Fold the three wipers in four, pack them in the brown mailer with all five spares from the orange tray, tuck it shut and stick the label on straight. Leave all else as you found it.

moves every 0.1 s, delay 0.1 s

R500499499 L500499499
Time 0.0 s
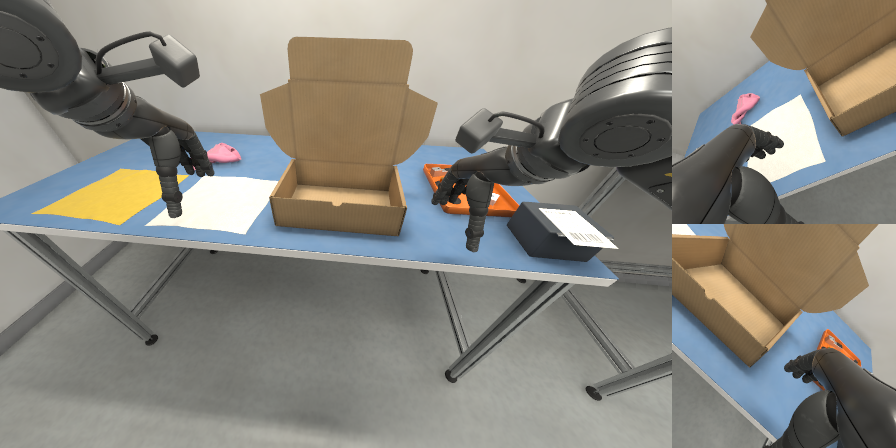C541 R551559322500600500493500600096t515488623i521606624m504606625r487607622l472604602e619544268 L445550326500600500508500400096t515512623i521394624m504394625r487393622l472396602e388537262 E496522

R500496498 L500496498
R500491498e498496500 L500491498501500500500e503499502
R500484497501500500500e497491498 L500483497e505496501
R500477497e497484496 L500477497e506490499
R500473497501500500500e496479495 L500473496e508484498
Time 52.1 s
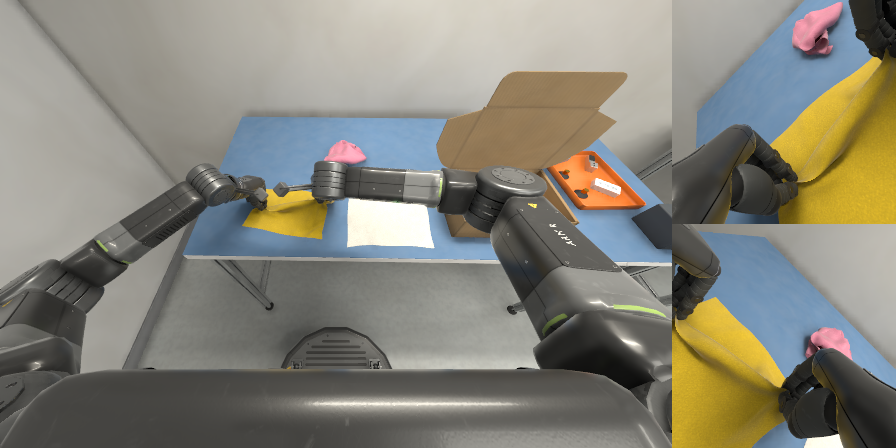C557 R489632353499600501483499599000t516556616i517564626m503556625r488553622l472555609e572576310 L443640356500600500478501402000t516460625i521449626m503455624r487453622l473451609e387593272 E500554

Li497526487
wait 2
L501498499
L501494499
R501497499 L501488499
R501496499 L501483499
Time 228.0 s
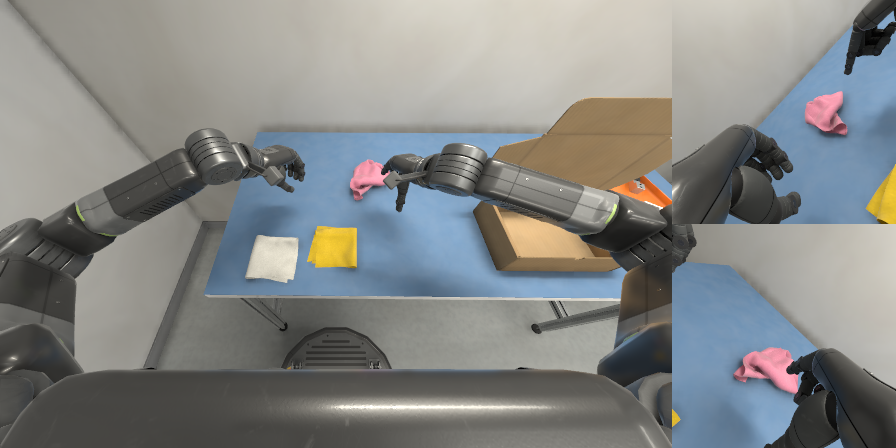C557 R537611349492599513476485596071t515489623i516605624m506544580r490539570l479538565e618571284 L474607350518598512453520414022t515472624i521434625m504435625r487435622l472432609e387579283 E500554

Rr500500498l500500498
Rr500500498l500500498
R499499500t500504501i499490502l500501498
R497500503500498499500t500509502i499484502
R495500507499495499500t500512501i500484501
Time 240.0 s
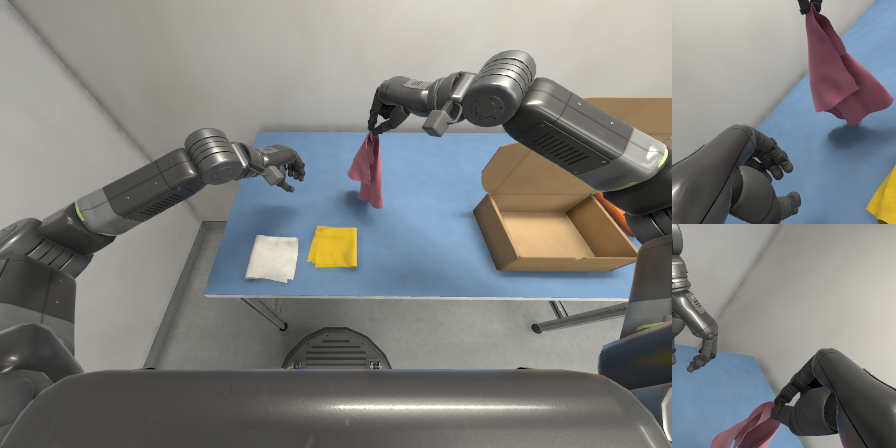C557 R521573358469590530435456562000t515540625i516553626m506545563r490543555l478542551e617560288 L474607350518598512453520414022t515472624i521434625m504435625r487435622l472432609e387579283 E500554

hold
hold
hold
hold
hold
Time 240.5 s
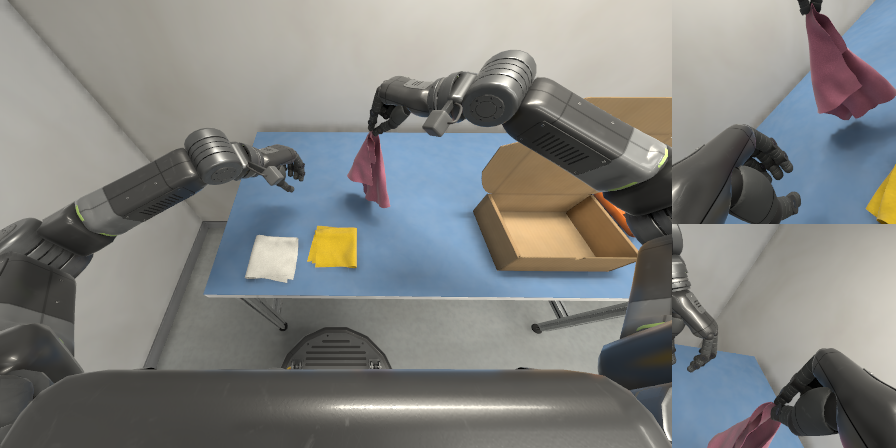C557 R521573358469590530435457562000t515540625i516553626m506545563r490543556l478542551e617560288 L474607350518598512453520414022t515472624i521434625m504435625r487435622l472432609e387579283 E500554

hold
hold
hold
hold
hold
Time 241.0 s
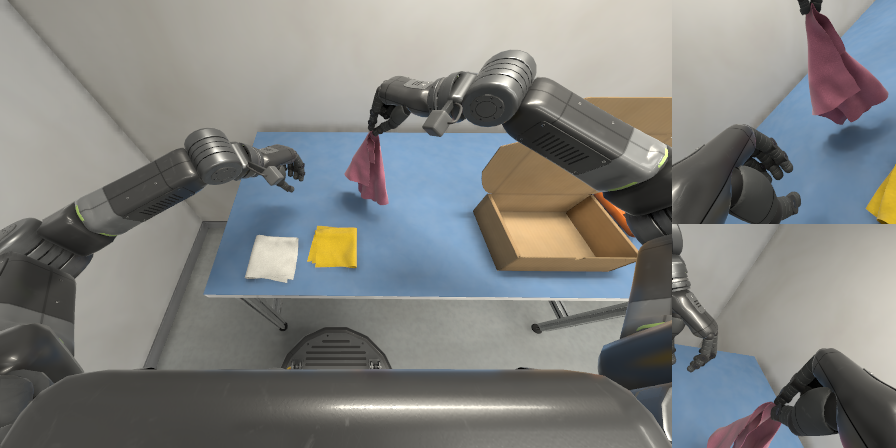C557 R521573358469590530435457562000t515540625i516553626m506545563r490543556l478542551e617560288 L474607350518598512453520414022t515472624i521434625m504435625r487435622l472432609e387579283 E500554

hold
hold
hold
hold
hold
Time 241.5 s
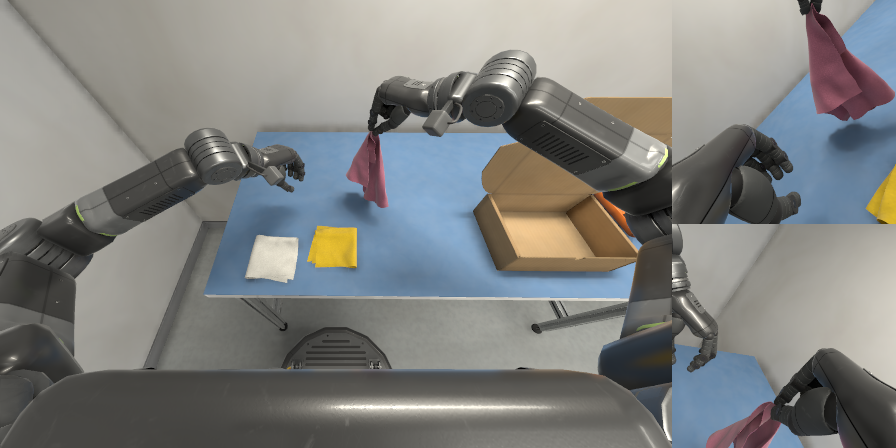C557 R521573358469590530435457562000t515540625i516553626m506545563r490543555l478542551e617560288 L474607350518598512453520414022t515472624i521434625m504435625r487435622l472432609e387579283 E500554

hold
hold
hold
hold
hold
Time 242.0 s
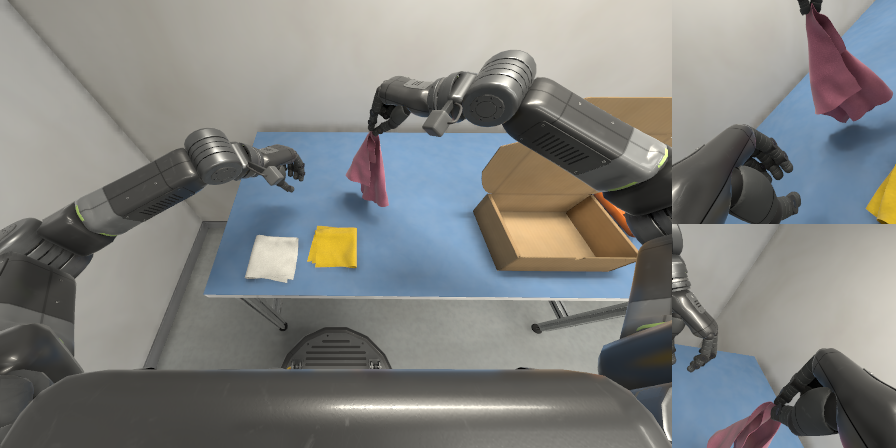C557 R521573358469590530435457562000t515540625i516553626m506545563r490543556l478542551e617560288 L474607350518598512453520414022t515472624i521434625m504435625r487435622l472432609e387579283 E500554

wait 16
Ri510457471
hold
hold
hold
hold
hold
hold
hold
hold
hold
hold
hold
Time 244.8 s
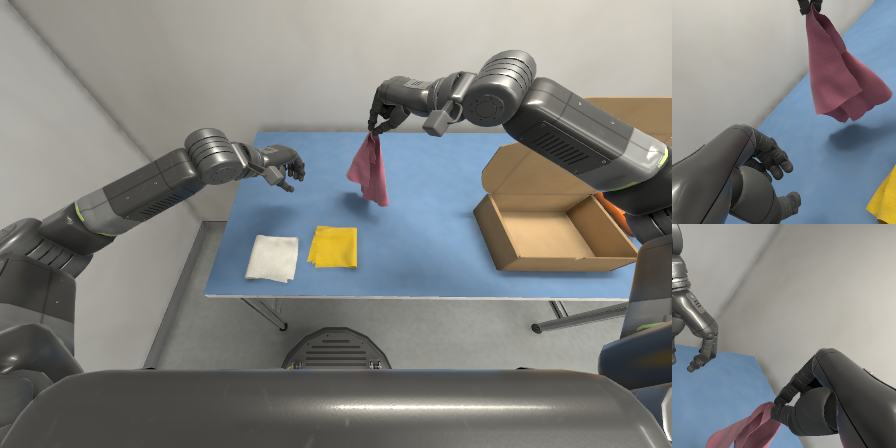C557 R521573358469590530435457562000t515540625i516553626m506545563r490543555l478542551e617560288 L474607350518598512453520414022t515472624i521434625m504435625r487435622l472432609e387579283 E500554

hold
hold
hold
hold
hold
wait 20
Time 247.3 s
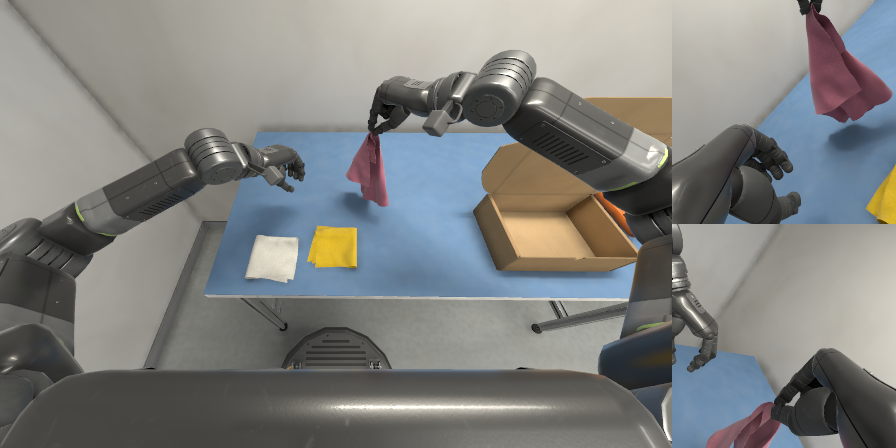C557 R521573358469590530435457562000t515540625i516553626m506545563r490543556l478542551e617560288 L474607350518598512453520414022t515472624i521434625m504435625r487435622l472432609e387579283 E500554

hold
hold
hold
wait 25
R500499499500502500500 L501499497501497498500t500504500i500496500m500496500r500496500l500496500
R500498499500503500500 L502499495502495496500
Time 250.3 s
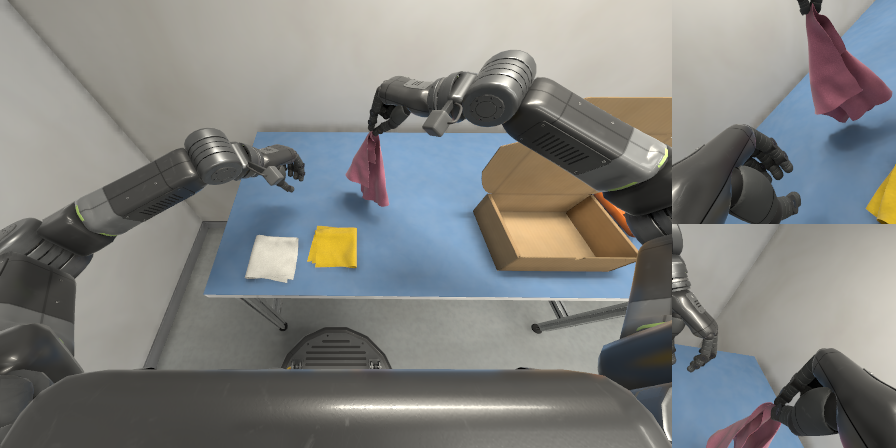C557 R521573358469590530435457562000t515540625i516553626m506545563r490543555l478542551e617560288 L474607350518598512453520414022t515472624i521434625m504435625r487434622l472432609e387579283 E500554

R499498498500504500500 L503498494504493495500
R499498498500505500500 L503498493504492495500
R499498499500505500500 L503498492504491494500
R500498499500506500500 L504498492504491493500
R500498499500506500500 L505498492505490492500
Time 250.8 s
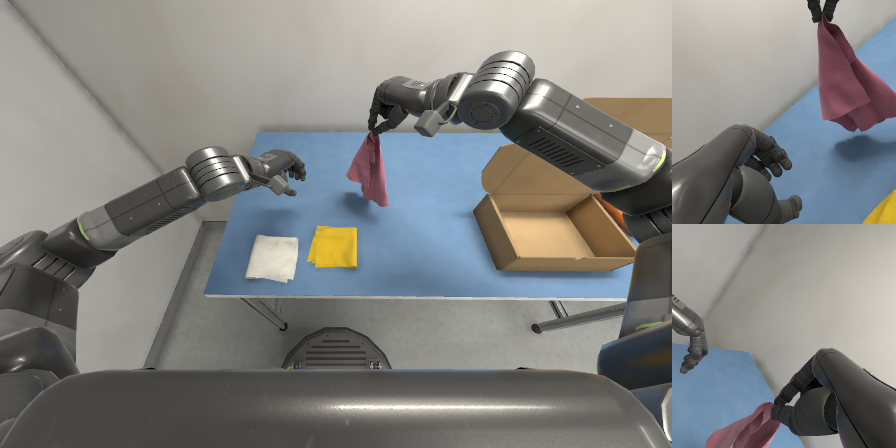C557 R521573358471590532440457567000t515540625i516553626m506545563r490543556l478542551e616560289 L476607347525595521467529410030t515476624i521431625m504431625r487431622l472428609e386583280 E500554

R499499498500506500500 L506499492505490492500
R499499498500507500500 L506499491505489492500
R499498498500507500500 L506499492505489491500
R500498499500507500500 L506498491505488490500
R500498499500508500500e496497504 L507498491505488490500
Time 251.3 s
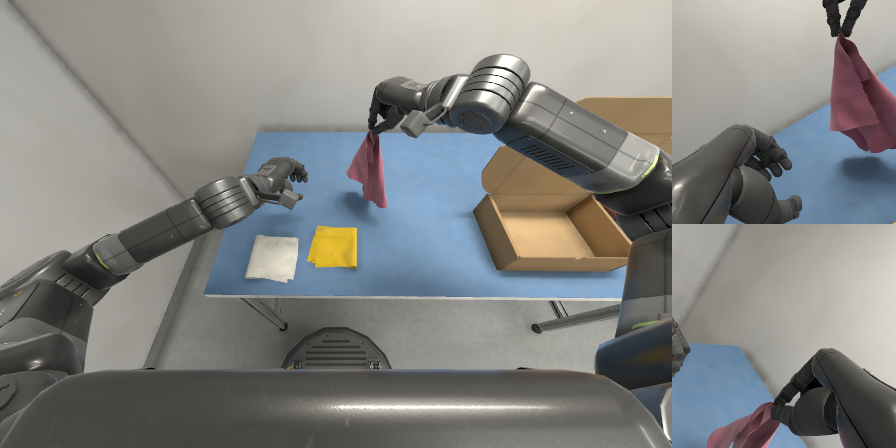C557 R521573358475590535448457574000t515541625i516553626m506545563r490543555l478542551e615561290 L479606344533588534489539409030t515476624i521431625m504431625r487431622l472428609e388592276 E500554

R499498499500508500500 L508498491504488490500
R499497498501508500500 L508499492504488489500
R499498499500509499500 L508499492504488488500
R499498499500509499500 L509499493505488488500e518523491
R498497499500509500500 L509498493504488488500e520522492
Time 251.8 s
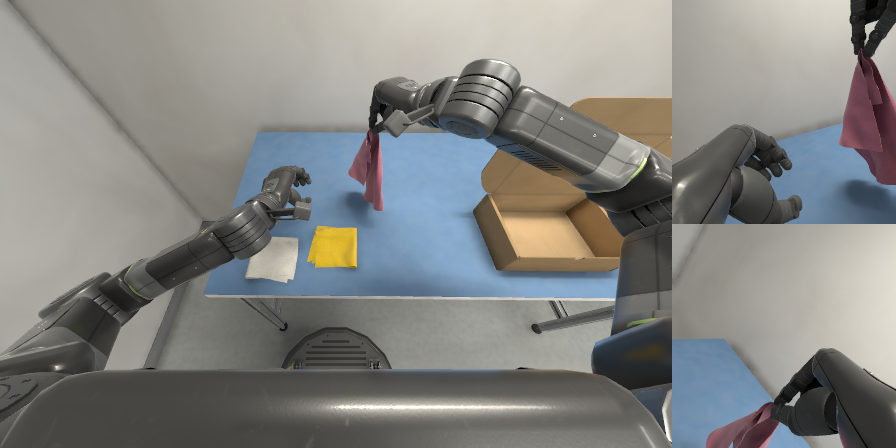C557 R521573358480590538459457580000t515541625i516553626m506545563r490543555l478542551e613561293 L483605341541578548516545412030t515476624i521431625m504431625r487431622l472428609e395604271 E500554

R499498499500509500500 L509498493503489488500
R499498499500510500500 L510499493503489487500
R499498499500510500500 L510499494503489487500
R499497499501510500500 L511499495502489486500
R499497498500509499500 L511498496502490486500
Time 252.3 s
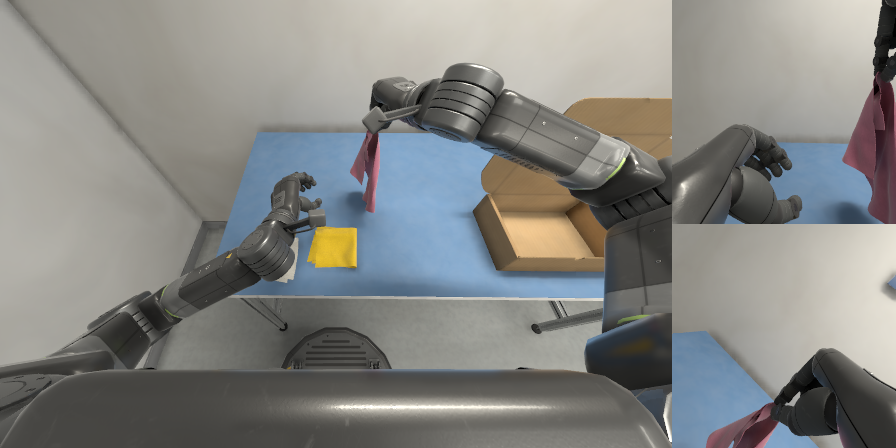C557 R521572358486590541473457586000t515541625i516554626m506545563r490543555l478542551e609561296 L488605339546566560542544420030t515476624i521431625m504431625r487431622l472428609e406615266 E500554

R499498499500509499500 L511499496502490486500
R499498499500510500500 L511499496502490486500e527516491
R499498499500510500500 L511499496502490486500e527514492
R498498499500510500500 L512498496503491486500
R498498500500510500500 L512500496502491487500
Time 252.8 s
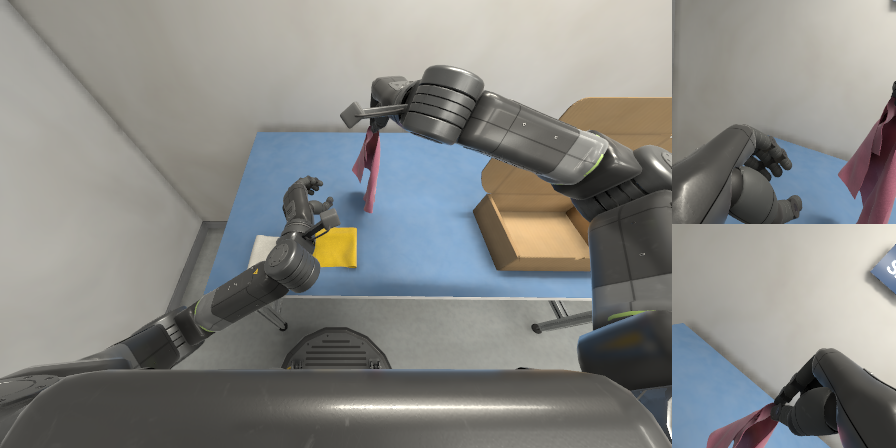C557 R521571358493590543487457589000t515541625i516554626m506545563r490543555l478542551e603560301 L493604338549552570564533431030t515476624i521431625m504431625r487431622l472428609e420624261 E500554

R499498499500509500500 L512499497502491487500
R499497499501509499500 L512499497502492487500
R499497499501509499500 L512499497503492487500
R498498499500509500500 L511499497503492488500
R498498499500509500500 L511499498503492488500e522504494
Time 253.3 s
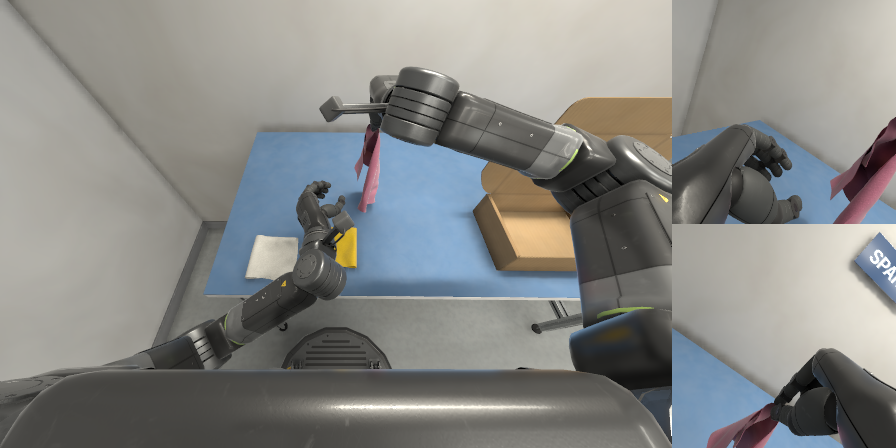C557 R521570358500590544501456590000t515541625i516554626m506545563r490543555l478542551e597559305 L499603337548538579579520443030t515476624i521431625m504431625r487431622l472428609e433629256 E500554

R498498499500508500500 L511499498503493488500
R499498500500507499500 L511499498502494489500
R499499500500507500500e491495505 L510499498502495490500
R499498499500507500500 L509499498502495491500
R498498499500506500500 L508499499502495492500
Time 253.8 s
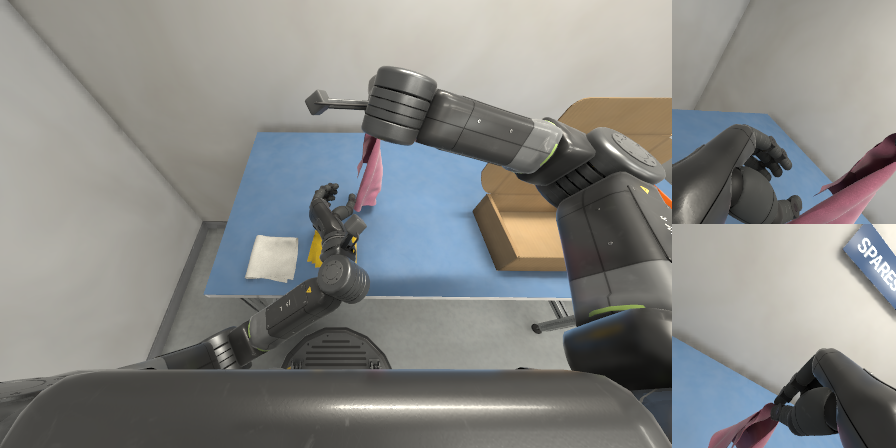C557 R520570358506590543513456589000t515541625i516554626m506545563r490543556l478542551e591558308 L505602336545525586588507452030t515476624i521431625m504431625r487431622l472428609e444631253 E500554

R499498499500505500500 L507499499502496493500
L504499499501497495500
hold
R499499500
hold
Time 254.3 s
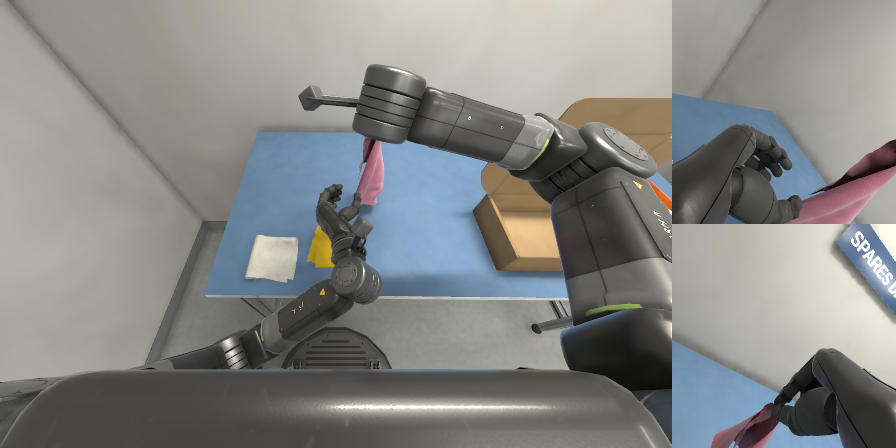C557 R520570358508590543518457588000t515541625i516554626m506545563r490543556l478542551e588557309 L507602336542520589590500457030t515476624i521431625m504431625r487431622l472428609e450631252 E500554

hold
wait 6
L500500504
L502501509
L503502514
L503502517e501496512
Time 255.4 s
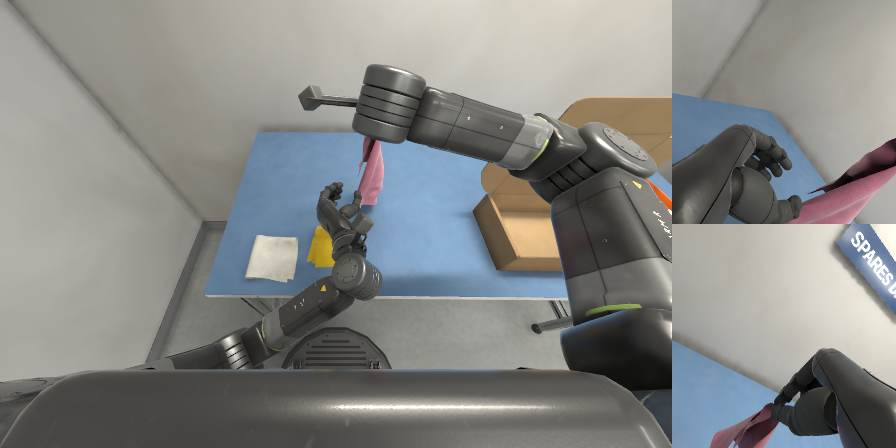C557 R520570358508590543518457588000t515541625i516554626m506545563r490543555l478542551e588557309 L508603339542520589590500457030t515476624i521431625m504431625r487431622l472428609e450631253 E500554

L504502519501501500500e501496514
Ri510456471 L505502519e502495515
L505503519e501494519
L505501520e499491524
L505502519e500491522
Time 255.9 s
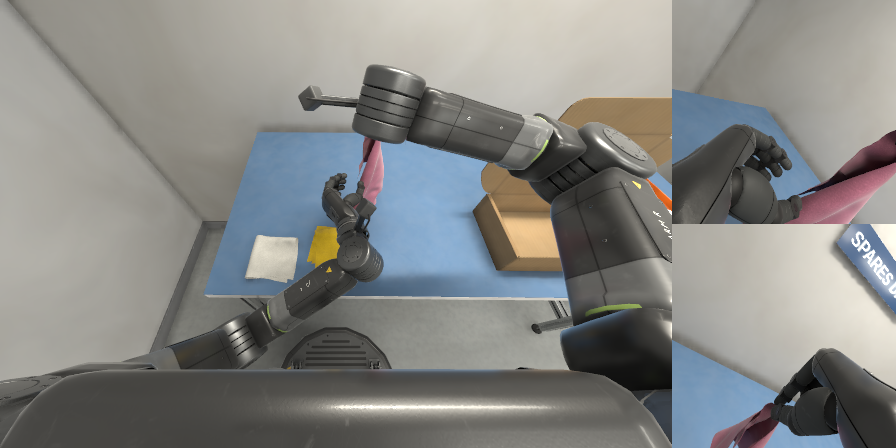C557 R520570358508590543518457588000t515541625i516554626m506545563r490543556l478542551e588557309 L510604348543519588590500456030t515476624i521431625m504431625r487431622l472428609e451629259 E500554

L505501517e500491520
L505501514e500492519
L504500511e499492517
L502500506e500495510
hold
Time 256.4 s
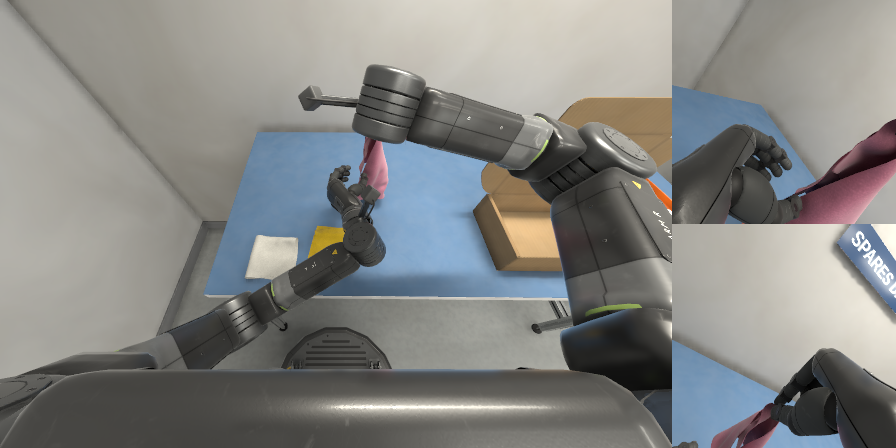C557 R520570358508590543518457588000t515541625i516554626m506545563r490543556l478542551e588557309 L513605356543519588590500456030t515476624i521431625m504431625r487431622l472428609e450625269 E500554

hold
hold
hold
hold
hold
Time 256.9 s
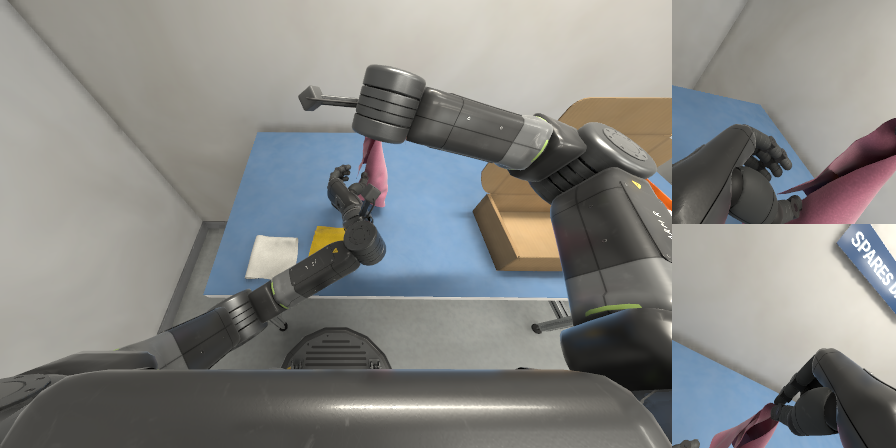C557 R520570358508590543518457588000t515541625i516554626m506545563r490543556l478542551e588557309 L513605356543519588590500456030t515476624i521431625m504431625r487431622l472428609e450624270 E500554

hold
hold
hold
L500499501t500498500i500502500m500502500r500502500l500502500
L501499502t500495500m500501500r500506500l500506500
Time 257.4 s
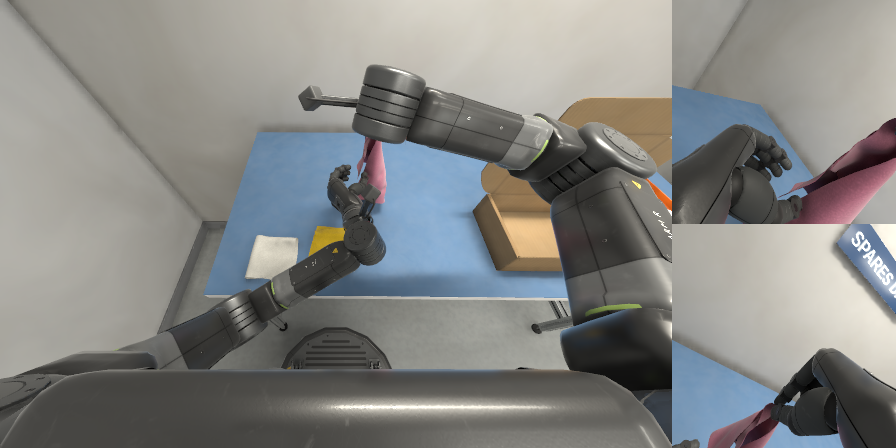C557 R520570358508590543518457588000t515541625i516554626m506545563r490543556l478542551e588557309 L513605356543519588590500456030t515476624i521431625m504431625r487431622l472428609e450624270 E500554

Lt502482496i500509498m500505499
Ri510456471 Lt500496500i500504500m500505500
Lt500499501i500504500m500505500r500506500l500506500
Lt499503502i500502501m500504500
Lt500498500i500504500m500505500r500506500l500506500
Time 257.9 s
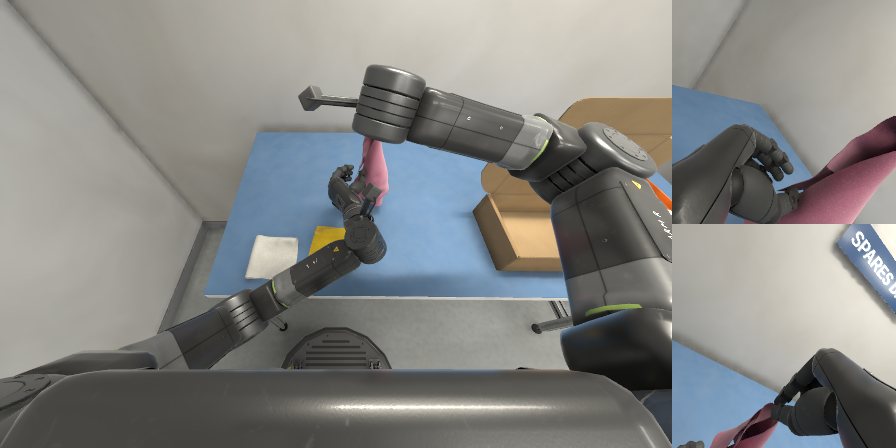C557 R520570358508590543518457588000t515541625i516554626m506545563r490543555l478542551e588557309 L513605357543519588590500456015t515468624i521437625m504437625r487439622l472437609e451624271 E500554

Lt500496500i500504500m500505500r500506500l501506500
Lt500496500i500505500m500505500r500506500l501506500
Lt500496500i500505500m500505500r500506500l500506500
Lt500496500i500505500m500505500r500506500l500506500
Lt500496500i500505500m500505500r500506500l500506500
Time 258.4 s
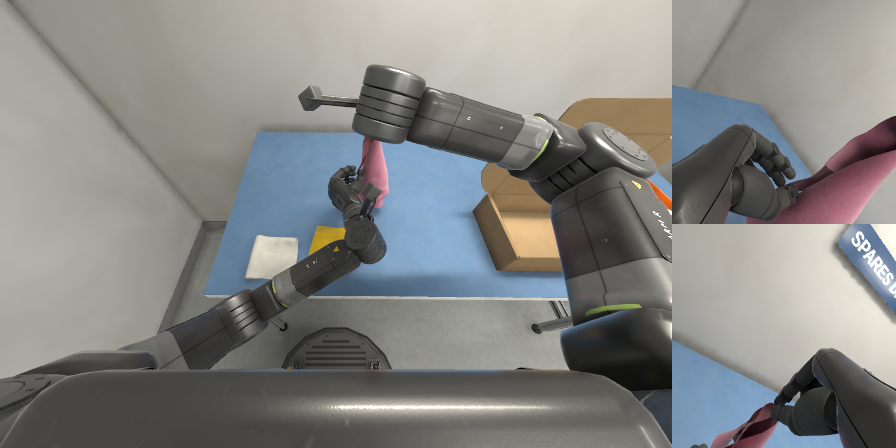C557 R520570358508590543518457588000t515541625i516554626m506545563r490543555l478542551e588557309 L513605357543519588590500456005t515463624i521443625m504444625r487447622l472445610e451624271 E500554

Lt500496500i500505500m500505500
Lt500495500i500506499m500505500
Lt499494500i500506499m500505500
Lt499493499
Lt500489496i499507498m501504498
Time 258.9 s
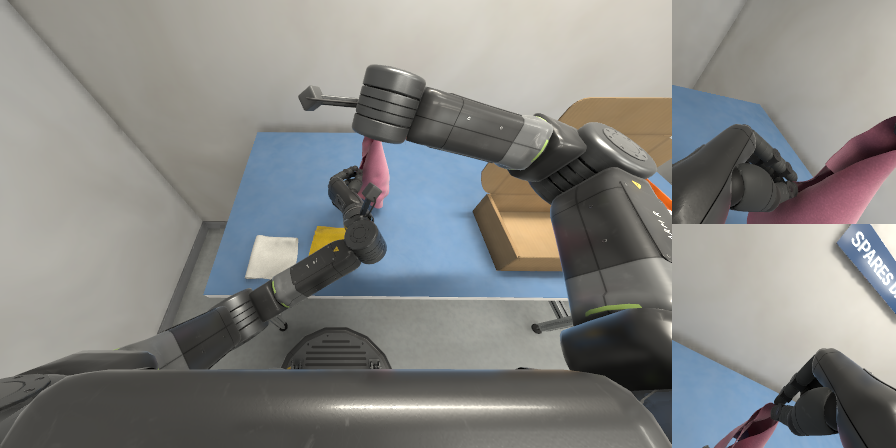C557 R520570358508590543518457588000t515541625i516554626m506545563r490543556l478542551e588557309 L513605357543519588590500456000t515460626i521448626m504451626r487453622l472451610e451624271 E500554

Lt503472487i498515493m501509495
Lt505458476i497523488m502513492
Lt506456474i497525487m502513492
hold
Lm502510494
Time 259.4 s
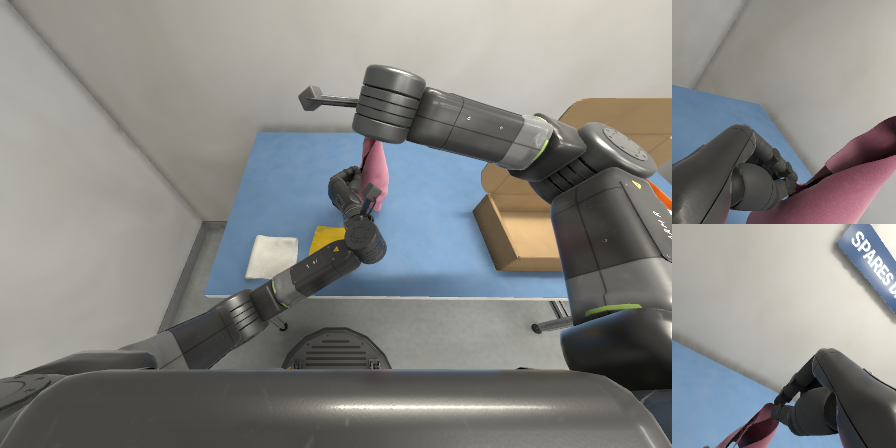C557 R520570358508590543518457588000t515541625i516554626m506545563r490543556l478542551e588557309 L513605357543519588590500456000t515455624i522448626m503455624r487453622l472451610e451624271 E500554

hold
hold
hold
Lt505461475
hold
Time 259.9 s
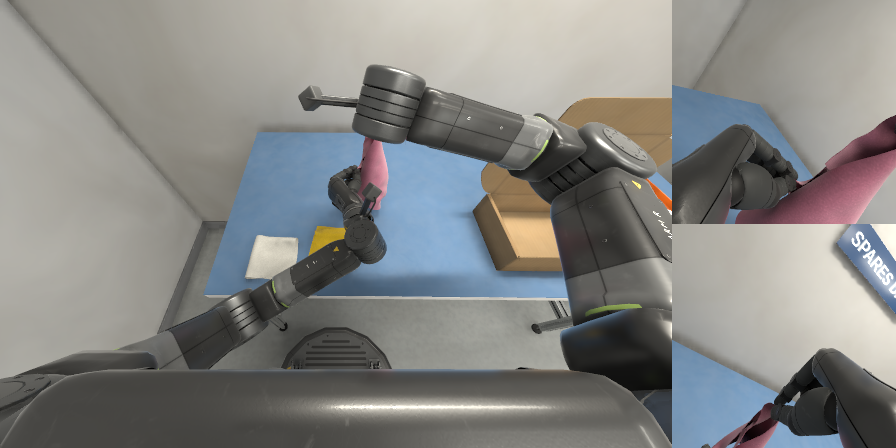C557 R520570358508590543518457588000t515541625i516554626m506545563r490543556l478542551e588557309 L513605357543520588590500456000t517454624i523447627m505455624r487453622l472451610e451624271 E500554

hold
hold
hold
hold
hold
